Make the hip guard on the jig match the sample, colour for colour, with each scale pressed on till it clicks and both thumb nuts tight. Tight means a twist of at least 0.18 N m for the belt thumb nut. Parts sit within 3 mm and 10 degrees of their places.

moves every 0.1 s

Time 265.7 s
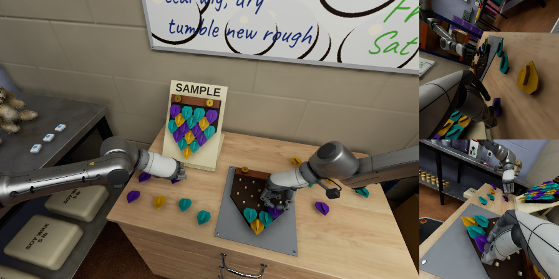C544 R549652329494597477404502529000t518541622i519559623m507549568r489547560e629546299 L468654359518587546403507524005t517465622i518434624m507453580r489457571e368591291

R500502499t502524488 L500509499
Rt502524488 L500506499
Rt502524488
Rt502524488
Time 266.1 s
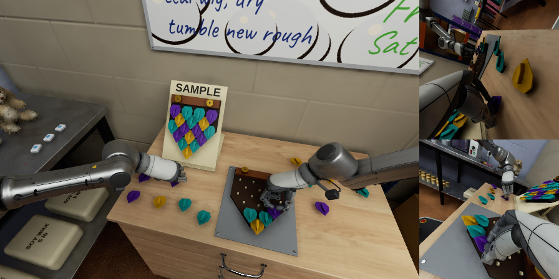C544 R549653329494597477404501529000t518541622i519559623m507549568r489547560e629547300 L468656359518587547403507523005t517464622i518434624m507453580r489457571e369592291

Rt502524488 L501501499
Rt502524488
Rt502524488
R500500499t502524488i505479487
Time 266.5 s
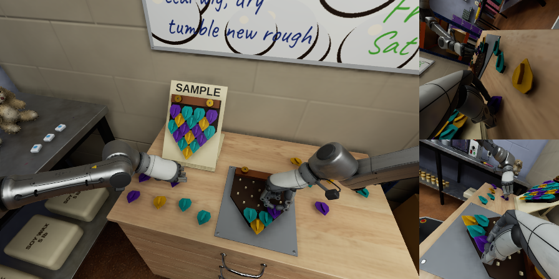C544 R549653330495597477404501529000t518541622i519559623m507549568r489547560e629547300 L468657359518587547403507523005t517465622i518434624m507453580r489457571e369592291

R500502500t502524488
R501504500t502524488 Lt500501501
R501505500t501524488
R501508501t501524488
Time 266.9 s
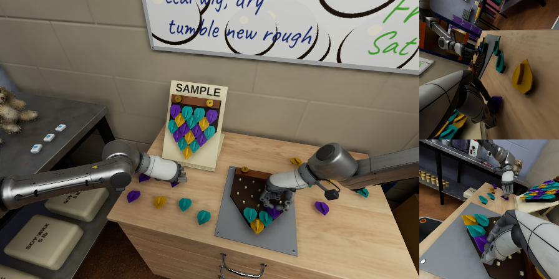C544 R549654330494597477404501529000t518541622i519559623m507549568r489547560e629548300 L468657359518587547403507523005t517465622i518434624m507453580r489457571e369593291

R501510501t501524488 Lt500500501
Rt503523489i505479486
R502509501t503524490
Rt503524490
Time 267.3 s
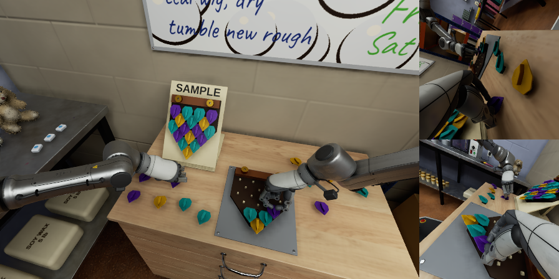C544 R549654331494597477404501529000t518539621i520558622m507549568r489547560e629549301 L468657360518587547403507523005t517465622i518434624m507453580r489457571e370593292

Rt502524490i504479488
Rt502524490
Rt502524490 Lt501496500i501504500
Rt503524490 Lt501495500i501505500
Rt503524490 Lt501495500
Rt503524490 L501500500t501495500i500505500
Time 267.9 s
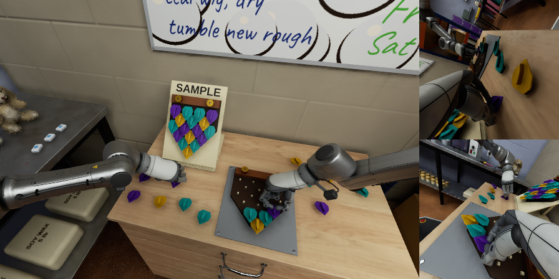C544 R549654331494597477404501529000t518540621i520558622m507549568r489547560e629549301 L468657360518587547403507523000t518461622i519438624m507453580r489457571e370593292

Rt503524490 Lt500501500i500505500
Rt503524490 Lt500499500i500501500
Rt503524490 Lt501490496i502509495m500500499r500500499
Rt503524490 Lt502479491i503516489m500500497r500500497
Rt503524490 Lt503475487i505522485m500500496
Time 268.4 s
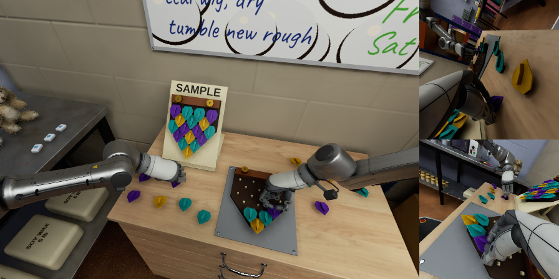C544 R549654331494597477404501529000t518540621i520558622m507549568r489547560e629549301 L468657360518587547403507523000t518459622i520440623m507453579r489457570e370593292

Rt503524490 Lt502476488r500500497
Rt503524490 Lt502477489m500500497r500500497
Rt503524490 Lt503476489m500500497r500500497
Rt503524490 Lt503476488m500500497r500500497
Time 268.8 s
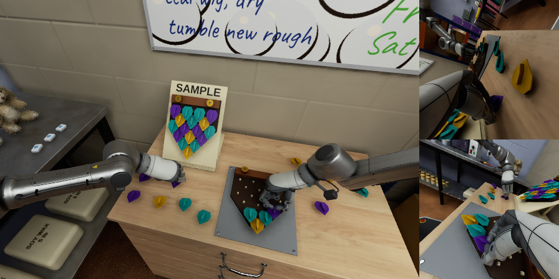C544 R549654331494597477404501529000t518540621i520558622m507549568r489547560e629549301 L468657360518587547403507523000t518459622i519440623m507453574r489457566e369593292

Rt503524490 Lt503476488m500500497r500499497
Rt503524490 L501499500t503476488m500500497r500499497
Rt503524490 L501498500t503476488m500500497r500499497
Rt503524490 L500496500t503476488m500500497
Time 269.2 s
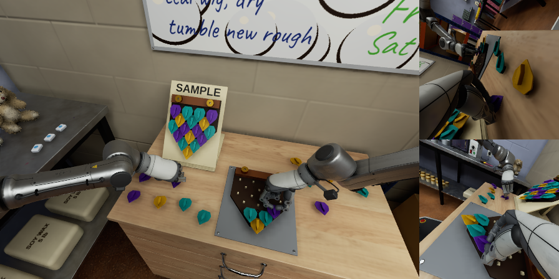C544 R549654331494597477404501529000t518540621i520558622m507549568r489547560e629549301 L468656359518587547403507523000t518459622i519440623m507453570r489455562e369593292

Rt503524490 L500494500t503476488m500499498r500499498
Rt503524490 L501495500t503476488m500499498
Rt503524490 Lt503476488m500498499r499498499
Rt503524490 Lt503476488i505521487m500499499
Rt503524490 Lt503476488
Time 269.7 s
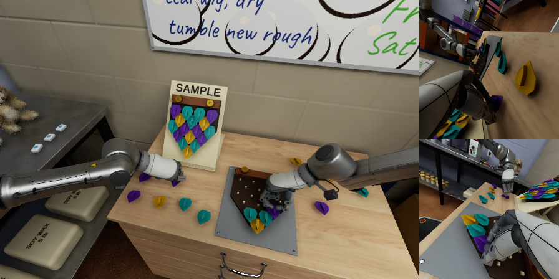C544 R549654331494597477404501529000t518540621i520558622m507549568r489547560e629549301 L468655359518587547403507523000t518459622i519440623m507451568r489453560e369592292

Rt503524490 Lt503476488
Rt503524490 Lt503476488
Rt503524490 Lt503476488
Rt503524490 L501500501t503476488
Rt503524490 Lt503476488
Rt503524490 L501500501t503476488
Rt503524490 Lt503476488
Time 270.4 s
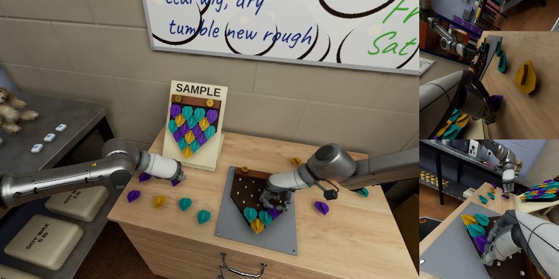C544 R549654331494597477404501529000t518540621i520558622m507549568r489547560e629549301 L468655360518587547403507523000t518459622i519440623m507451567r488453560e369592292

Rt503524490 Lt503476488
Rt502517494i503485492 L500498500t503476488
R502505501t500505499i500495498 L500493500t503476488
R502503501t500499500i501500500 L502486499t503476488
R502500501i501501500 L508474497499499501500t503476488
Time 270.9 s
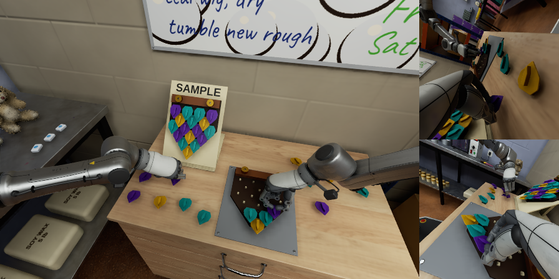C544 R549654330494597477404501529000t518539621i520558622m507549568r489547560e629548301 L468652359518587547403507524000t518459622i519440623m507451567r488453560e369590292

R502496500t500499500 L516468494496499502500t503476488
R501491499t500499500i500501500 L531477487492499503500t503476488
R501485500t500498500i500501500 L544488481490499503500t503476488
R505477506501499500500i499503500m500499502r500499502 L549494479488499504500t503476488
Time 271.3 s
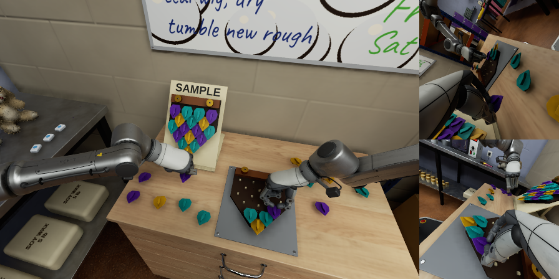C544 R549651330494597477404501529001t518537621i520560622m507549568r489547560e629545299 L480642354514592538402506521000t518459622i519440623m507451567r488453560e374590299

R511473514503497500500t500499501i499505501m500499506r500498506 L550498479488498504500t503476488
R519481526505494500500i499504501r500497507 L550499480488498504500t503476488
R525492537506492501500t500499501i499503501m499500507r500498507 L549499480488499504500t503476488
R527498541506491501500m499500506r500499505 L550498480488499504500t502476488
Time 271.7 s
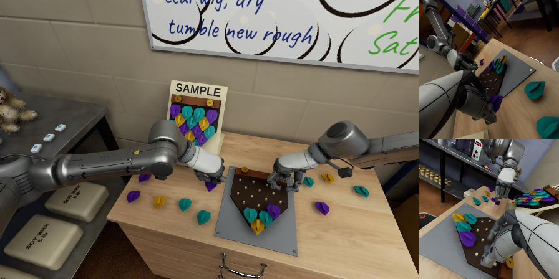C544 R557643342495599483402499521004t517536622i519565623m507547574r489544567e630541298 L502642345507598520402504518000t518459622i519440623m507451567r488453560e393597312

R528499542507492500500m499500506 L549499480488498504500t502476488
R528500541508492500500m500500502r500500502 L546500481489498504500t502476488
R527499540508492500500m500500502 L540503482490499503500t502476488
R527499540507492500500 L527510487493499501500t502476488
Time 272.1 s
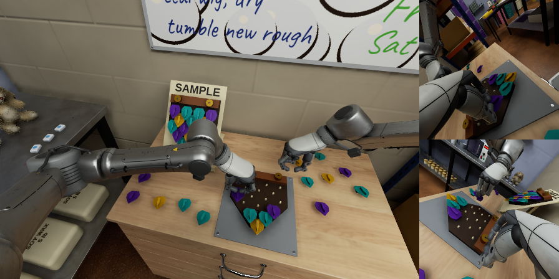C544 R569643361495600494400496508005t517535622i519566623m507547579r489544571e627547300 L522643337500600502401500515000t518459622i519440623m507451567r488453560e413599321

R526500540507492500500 L515516493496500500500t502476488
R524501538507492500500 L505515497t502476488
R521504533507493499500 L500510498500500500500t502476488
R514510523505496499500 Lt502476488
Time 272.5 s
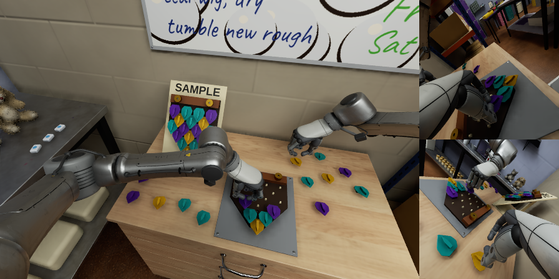C544 R580644379494600503400494496005t517535622i519566623m507547580r489544571e621556306 L527649335500600498401500515000t518459622i519440623m507451567r488453560e418603320

R508515512503498499500 L499500499t502476488
R503513505 Lt502476488
R500509500 Lt502476488
Lt502476488
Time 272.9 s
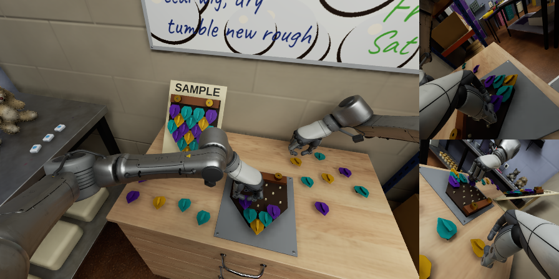C544 R583649383494600505400495494005t517535622i519566623m507547580r489544571e617563309 L527649335500600499401500515000t518459622i519440623m507451567r488453560e418603320

R498501498 Lt502476488
Lt502476488
R499499499 Lt502476488
Lt502476488
Lt502476488
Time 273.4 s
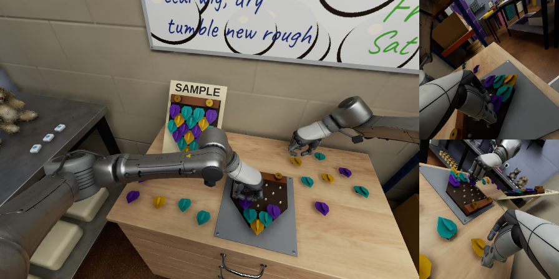C544 R583650383495600505400495494005t517535622i519566623m507547580r489544571e617563309 L527649335500600499401500515000t518459622i519440623m507451567r488453560e418603320

Lt502476488
Lt502476488
Lt502476488
Lt502476488
Lt502476488
Lt502476488
R498499498 L498499498t502476488
Lt502476488
R498498498 Lt502476488
Lt502476488
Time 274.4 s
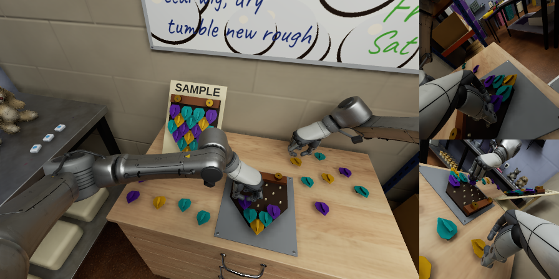C544 R582650382495600505400495494005t517535622i519566623m507547580r489544571e617563309 L526649335500600499401500515000t518459622i519440623m507451567r488453560e417603320

Lt502476488
Lt502476488
R499502499 L498501499498502502500t502476487
R499508499 L498505498494505504500t502476487
R498512500 L499506498493505504500t502476487
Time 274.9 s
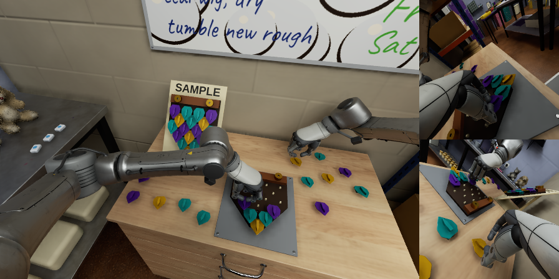C544 R583652383495600505400495494005t517535622i519566623m507547580r489544571e617564309 L526651334497600494402498518000t518459622i519440623m507451567r488453560e419602321

R498513500 L499504499t502476488
R498509499 L499503499t502476488
R498505498 L499503499t502476487
R499502498 Lt502476487
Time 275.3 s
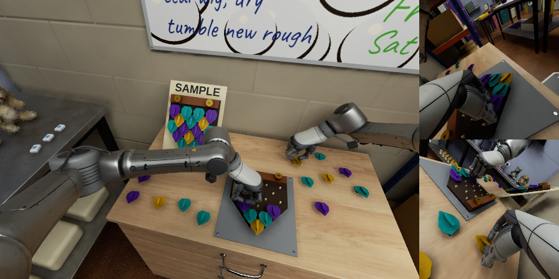C544 R582656383495600505400495494005t517535622i519566623m507547580r489544571e615568309 L526653334495599491402497520000t518459622i519440623m507451567r488453560e420601322

L499500499t502476487
Lt502476487
Lt502476487
Lt502476487
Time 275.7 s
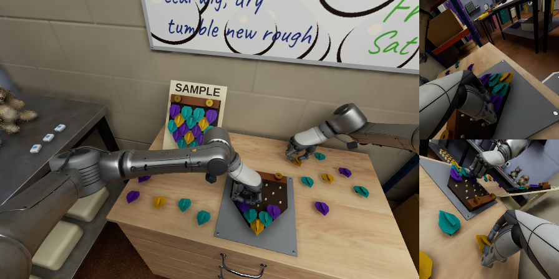C544 R582657383495600505400495494004t517536622i519566623m507547580r489544571e615568309 L526653334495599491402497520000t518459622i519440623m507451567r488453560e421601322

L499500499t502476487
Rt500499501 L499502499t502476487
L499504500t502476487
L499505500t502476487
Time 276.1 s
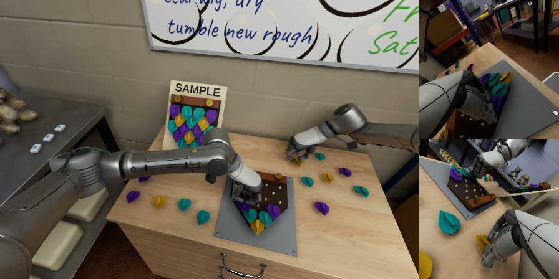C544 R582657383495600505400495494004t517536622i519566623m507547580r489544571e615568310 L526653334495600491402497520000t518459622i519440623m507451567r488453560e421602322

L499507501t502476487
Rt500499500 L499509501t501476488i504521488
Rt500499500 L499509501500500501500t503476489i505521487
Rt500499500 Lt503476489
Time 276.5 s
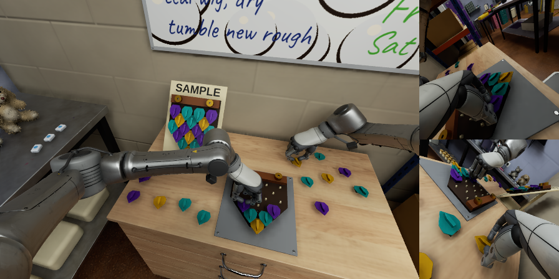C544 R582657383495600505400495494005t517535622i519566623m507547580r489544571e615569310 L526654335495600492402497520000t518460621i520441622m507451567r488453560e421602322

Lt503475489
Lt503475489
Lt502476490i504520488
Rt501503500i500497500 L499506501t501488496i502510495
Rt501505500i500496500 L499504501t500500499i500501500
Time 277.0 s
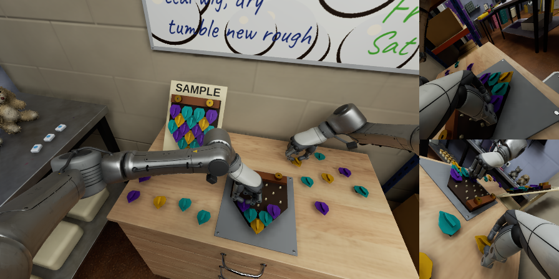C544 R582657383495600505400495494005t517535622i519566623m507547580r489544571e615569310 L526654335495600492402497520000t518460621i520441622m507451567r488453560e421602322

Ri500496500 L499501501t500501500i500499500
Rt500504500i500495500 L498498501t500501500
Rt500499500 L498493501t500501500i500498500
Ri501495500 L499487500t500501500i500499500
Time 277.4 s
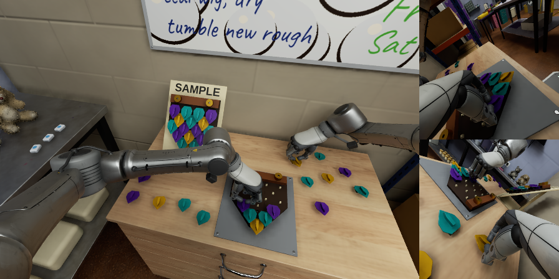C544 R582656383495600505400495494000t518539622i519561624m507547580r489544571e615568310 L526653335494599491402496520000t518461621i520439622m507451567r488453560e421601322

R499499498t501505498i501496498 L492479497500500499500i500498500
R499498498t502515495i503488493m500500497r500500497 L481473493500501498500t500501500i499496501m500501505r500502505
R499493498t503524490i504481487 L467477489500502497500t500502501m500502508r501503507
R498486498t503524489i504479486m500500496r500500497 L454489485500503496500i499497501m500502508r501503507
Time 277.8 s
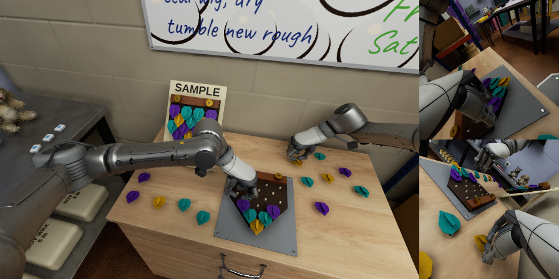C544 R582656383495600505400495494000t518541622i521559623m507547578r489544569e615567309 L518643332497600492402499522002t518463621i519436622m507453572r489455564e411597321

R495476496t502518493i502483490m500500497r500500497 L448497483501504496500m500500507r500501506
R491466491500501500500t501512495i502488494m500500497r500500497e510472496 L449501483500503496500m500500505r500500504
R483469480499504500500t501512495i502489494m500500497r500500497e515466492 L459507487500502497500t500501500m500500502r500500503
R472482468499506499500t501512495m500500497r500501497 L472515490500502498500m499500502
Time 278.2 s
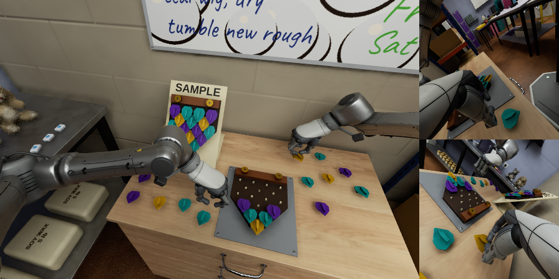C544 R579644378496600505400496497000t518541622i520559623m507547574r489544565e622555306 L499644326503600494403505526004t517464622i519434623m507453579r489456570e391596310

R465492460499508499500t501514494i502487492m500500497r500501497 L485516494
R463497458499508500500t502517493i503485491m500500497r500501497 L494513498
R462499458499508500500t502519491i504482489m500500497 L499508500
R462499457498508500500t502521490i504480488m500501497r500501498
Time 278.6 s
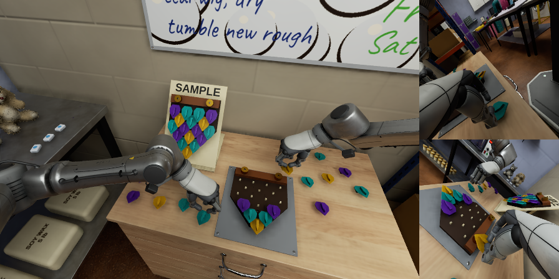C544 R563642361498600505400498509000t518541622i519559623m507547570r489545562e628545300 L495650325504600494404505527005t517465622i519434623m506453580r489457571e388598307

R462499457498508500500t503524488i505478486
R461499458499508499500t503524488r500501499
R463500459499507499500t502524488m500501499r500501499
R465501461499507500500t503524488
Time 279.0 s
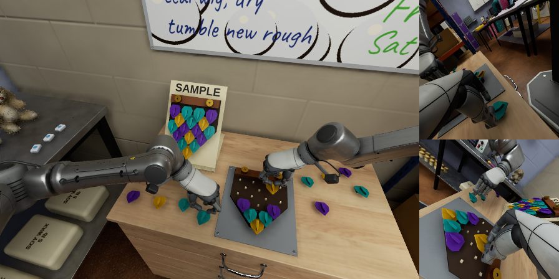C544 R547642342500600503402500521000t518541622i519559623m507548568r489546560e626537301 L495650325504600494404505527005t517465622i519434623m506453580r489457571e388598307

R472506468499506500500t503524488
R481513478t503524488
R490516488500501500500t503524488
R496513495500501500500t503524488
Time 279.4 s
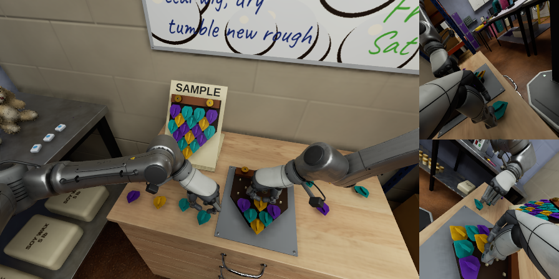C544 R538647332501600502404500527000t518541622i519559623m507549567r489547560e622538305 L495650325504600494404505527005t517465622i519434623m506453580r489457571e388598307

R499507498t502524488
Rt502524488
Rt502524488
Rt502524488
Rt502524488
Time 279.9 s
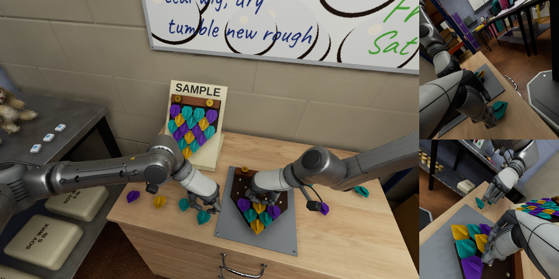C544 R538649332501600502404500527000t518541622i519559623m507549567r489547560e621539306 L495650325504600494404505527005t517465622i519434623m506453580r489457571e388598307

Rt502524488
Rt502524488
Rt502524488
Rt502524488
Rt502524488
Rt502524488
Rt502524488i505479486
Rt502524488
R500500499t502524488
Rt502524488
Rt502524488
R500499500t502524488
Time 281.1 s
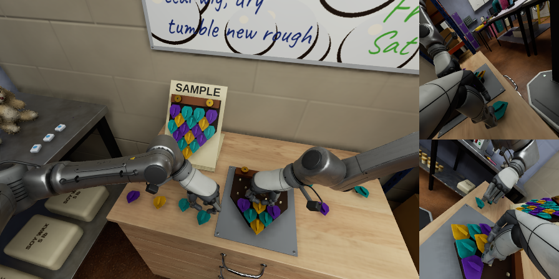C544 R538649332501600502404500527000t518541622i519559623m507549567r489547560e621540306 L495650325504600494404505527005t517465622i519434623m506453580r489457571e388598307

Rt502524488
R500500499499499499500t502524488 L500501499500501500500
R499502500495497497500t502524487 L499506499500502500500
R499504501492495495500t502524487 L499510499500503500500
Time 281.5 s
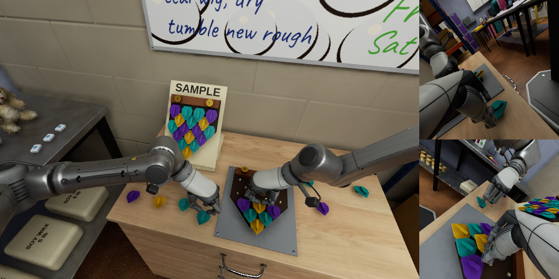C544 R538650332504600497403504524000t518541622i519559623m507549567r489547560e619539308 L495652325503600493404505529005t517465622i519434623m506453580r489457571e388598307

R499505501t502524487 L499512499
R499504500t502524487 L499512499500501500500
R500505498t502524487 L500508498
R501505499500500500500t502524487 L501504499
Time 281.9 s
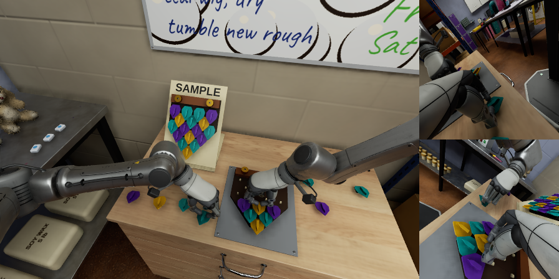C544 R538653332506600495403507522000t518541622i519559623m507549567r489547560e616539310 L495656324503600493405505530005t517465622i519434623m506453580r489457571e389601306

R500505500t502524487
R500505501t502524488
R501507501t502524488
R501509501t501524488i504480488
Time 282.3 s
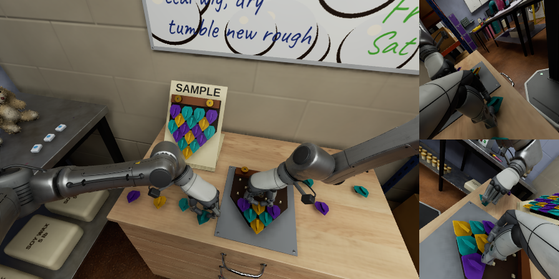C544 R538654333506600495403507522000t518540622i519559622m507549567r489547560e616540311 L495657325503600493405505530005t517465622i519434623m506453580r489457571e390601307

Rt503524489i505479487
Rt503525489
Rt503525489i504480488
Rt503525489
Rt503525489
Rt503525489
Rt503525489
Rt503525489 L501500500
Rt503525489
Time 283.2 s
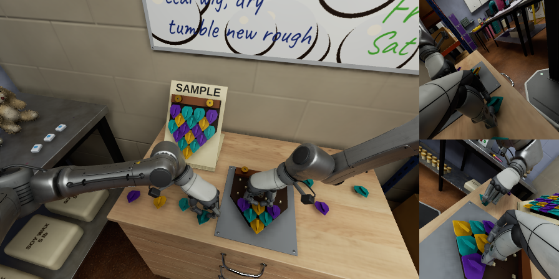C544 R538654333506600495403507522000t518540621i520558622m507549567r489547560e616541311 L495657325503600493405505530005t517465622i519434623m506453580r489457571e390601307

Rt503525489
Rt503525489
Rt503524490 Li500499500
R502506501t501512496i502490495 Lt500497500i500503500
R502503501t500499500i500499500 L500500500t501496500i500504500
R502500501i500501500 Lt501496500
R501497500 L500500500t501496500i501504500
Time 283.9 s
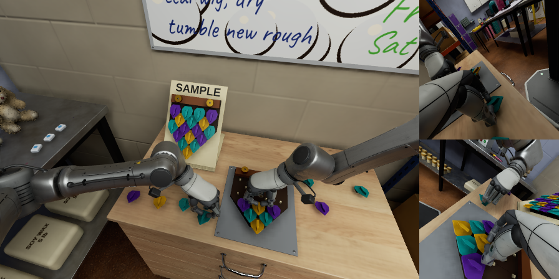C544 R538654333506600494403507522000t518539621i520559622m507549567r489547560e616540311 L495657325503600493405505530000t518461622i519436624m506454580r489457571e390601307

R501493500t500499500i500501500 Lt501496500i501504500
R501487499t500498500i500501500 Li500504500
R505480502i500502500 L500499498t500499500i500501500
R513474508501502500500i499504501m500499505r500498505 L500498498t501490496i501509495m500500498r500500499
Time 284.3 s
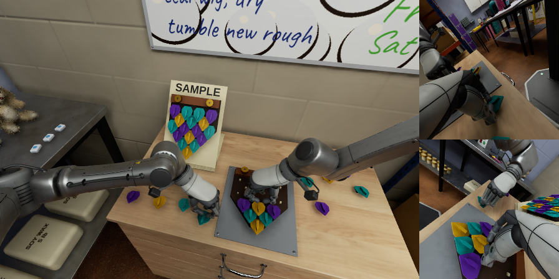C544 R539649334506600495403507522002t518537622i520561622m507549567r489547560e616535309 L495657325503600493405505530000t518460622i519438624m506453580r489457571e389601306

R524477518501503501500t500499500i499504501m500498508 L500495499t502481491i504518489m501500497r500500497
R535488526501504501500m500499509r500499507 L500490499t503476488i505523485m501500496
R542497531502505501500t500499501i499502501m500499507r500499506 L502482500t503477489m500500497r500500497
R544500531503505501500m500500505r500499506 L504472502t503477488m500500497r500500497
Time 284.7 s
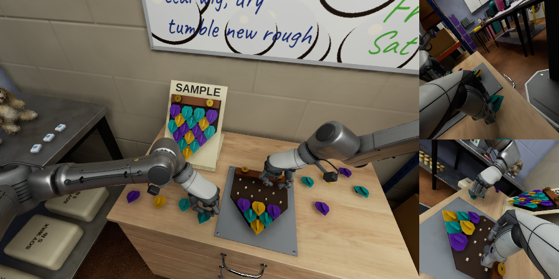C544 R553642345504600497404505528004t517536622i519565623m507547577r489544567e625534301 L495652325503600493405505530000t518458622i519440623m507453576r489457568e389599308

R543500531503505501500 L514471508499498501500t503477488m500500497r500500497
R542499531503505501500 L528478516499495502500t503477488m500500497r500500497
R542500532502506501500m500500501 L537487522499494502500t503477488m500500497r500499497
R543500532502506501500 L541494525500493502500t503477488m500500497r500499497
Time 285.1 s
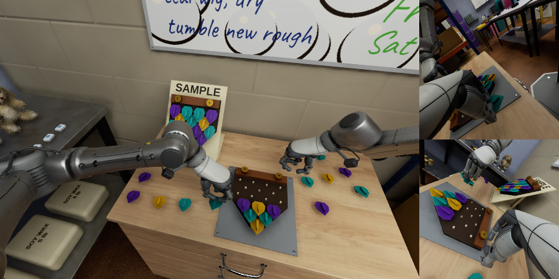C544 R572642360502600500407502536005t517536622i518566624m507547579r489544571e632540296 L506643332501600492403503525000t518458622i519440623m507453572r489456564e399596316

R543500531503505501500 L539500524500493502500t503477488m500500497r500499497
R542499530503505501500 L535503521500494502500t502477488m500499497r500499498
R541499531503505500500 L526508516501495501500t502477488r500499498
R541499532503505500500 L516514510501497500500t502477488m500499499r500498499
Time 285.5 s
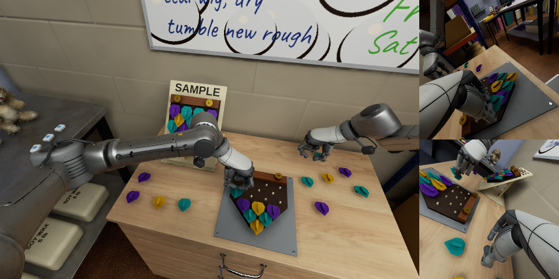C544 R590643374500600503410499543004t517536622i518566624m507547580r489544571e633547294 L520644341498600491401500516000t518458622i519440623m507452569r489455561e414597323

R539500530503505501500 L507515504501498500500t502477488m500499499
R537501528503505500500 L501511500t502477488
R529506522502504500500 L499506499t502477488
R518512514502503500500 Lt502477488
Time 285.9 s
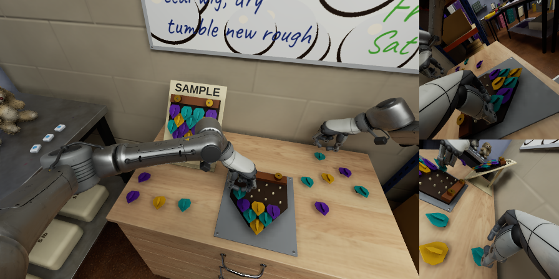C544 R606644387498600506413495549004t517536622i518566624m507547580r489544571e630556298 L523649343498600491401499514000t518458622i519440623m507452568r489453560e417599322

R509515507 Lt502477488
R503512502501501499500 Lt502477488
R499506499 Lt502477488
Lt502477488
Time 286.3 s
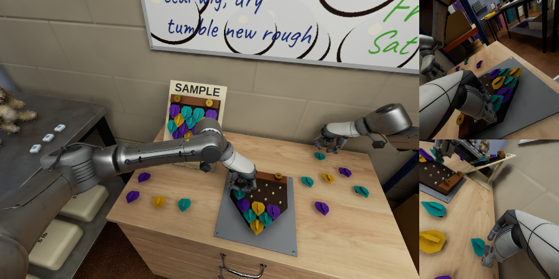C544 R609650389498600507414495550004t517536622i518566624m507547580r489544571e628561299 L523649343498600492401500514000t518458622i519440623m507452568r489453560e417599322

Lt502477488
Lt502477488
R499499499 Lt502477488
Lt502477488
Lt502477488
Lt502477488
Lt502477488
Lt502477488
Lt502477488
Lt502477488
L498499499t502477488
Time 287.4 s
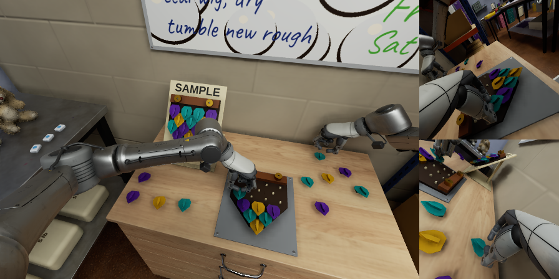C544 R609650389498600507414495550004t517536622i518566624m507547580r489544571e628561299 L523649343498600492401500514000t518458622i519440623m507452568r489453560e417599322

R498498499 L498499498t502477488
Lt502477488
Lt502477488
Lt502477488
Lt502477488
R499500498 L498500499t502477488
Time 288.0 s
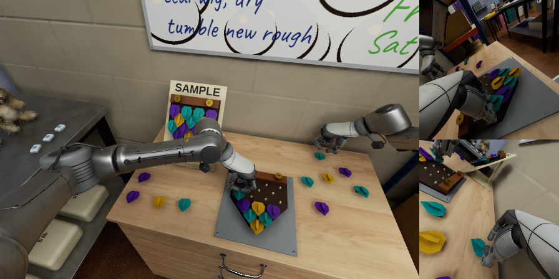C544 R609650389498600507414495550004t517536622i518566624m507547580r489544571e628561299 L522649342498600492401500514000t518458622i519440623m507452568r489453560e417599322

R498505499 L496502500501500500500t502477488
R497510499 L495505500501500501500t502477488
R497512499 L497506500501500501500t502476488
R498512499 L499505500t502476488
